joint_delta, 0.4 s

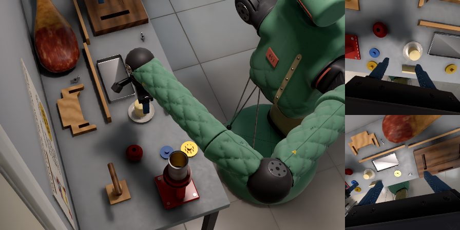R joints -5 122 25 107 -54 96 -133, 595 -497 345, 0 0 -100, -34 -94 0, 110. L joints 109 17 -91 102 108 -90 -114, 653 -137 158, 0 0 -100, -34 -94 0, 71. Torso joints 500. Camera 1048 578 1439, -30 -41 -86, -82 57 1

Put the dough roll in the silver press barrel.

R500500500501500499501500 L478455476489475537542500
